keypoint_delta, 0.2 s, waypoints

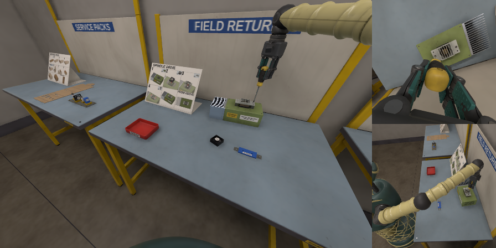R 414 193 706, 0 100 0, -46 -1 89, 31. Base. Camera 476, 0 59 81, 100 0 0

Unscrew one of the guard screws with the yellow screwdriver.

R500504504505500521492501476 B500500500
